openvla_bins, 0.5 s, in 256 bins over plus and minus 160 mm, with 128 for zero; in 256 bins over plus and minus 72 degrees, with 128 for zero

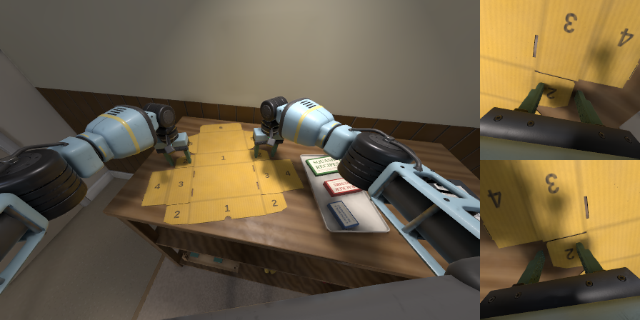R 104 -25 680, -5 69 72, -99 6 -12, 61. L -242 5 650, 5 69 72, -99 13 -6, 60. Base. Head -7 46. Camera 482, 0 -70 -71

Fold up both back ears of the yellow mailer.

124 124 123 128 128 128 140 133 123 123 128 128 128 137 128 128 128 128 128
